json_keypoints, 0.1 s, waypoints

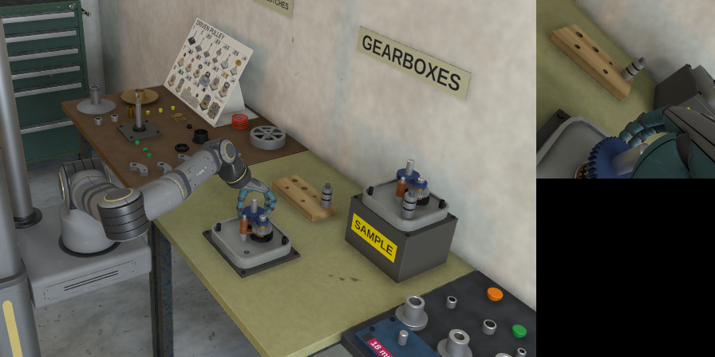R 445 -124 88, -1 0 -100, 98 -19 -1, 60, tips 13 3 105, 20 75 106, 6 76 105. Base. Camera -259 -1198 947, 49 71 -51, 84 -54 6
{"arm": {"points": [446.3, -124.1, 208.1, 405.4, -116.4, 88.6, 484.0, -131.5, 87.6], "thumb": [13.0, 2.7, 104.9], "index": [20.4, 75.1, 105.5], "middle": [5.6, 75.6, 105.1]}, "base": [0.0, 0.0, 0.000]}

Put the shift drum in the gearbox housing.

{"arm": {"points": [446.3, -123.3, 246.0, 406.3, -115.9, 126.2, 485.1, -131.0, 125.9], "thumb": [13.1, 3.3, 104.9], "index": [20.4, 75.3, 105.5], "middle": [5.5, 75.8, 105.1]}, "base": [0.1, -0.1, -0.001]}
